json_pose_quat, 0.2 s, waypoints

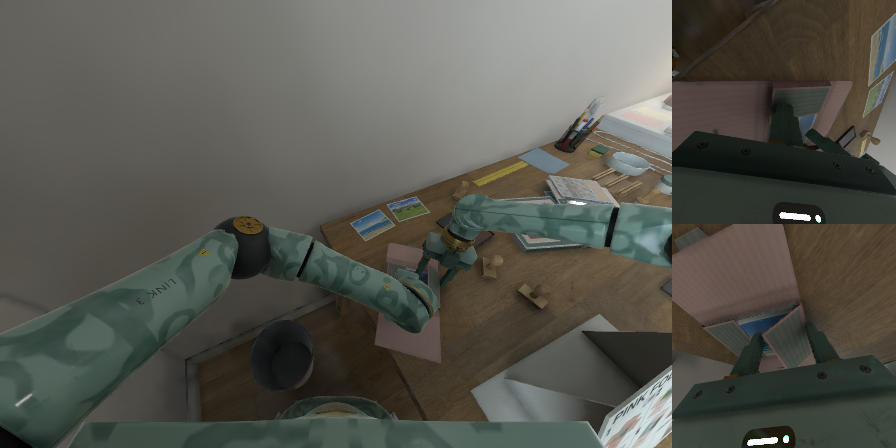R 435 -258 29, -26 21 -94, -34 -93 -11, 58. L 397 -160 23, 48 -16 -86, 82 -28 50, 0. Base. Head 0 50. Camera 155 0 588, 64 0 -77, 0 -100 0
{"right": {"position": [0.435, -0.258, 0.029], "rotation": [0.084, -0.971, 0.164, 0.150], "gripper": 0.058}, "left": {"position": [0.397, -0.160, 0.023], "rotation": [0.211, 0.785, 0.563, 0.153], "gripper": 0.000}, "base": [0.000, 0.000, 0.000], "head": [-0.001, 0.873]}

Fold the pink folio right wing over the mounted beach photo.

{"right": {"position": [0.439, -0.250, 0.033], "rotation": [0.078, -0.968, 0.158, 0.180]}, "left": {"position": [0.397, -0.160, 0.020], "rotation": [0.209, 0.786, 0.563, 0.149]}}
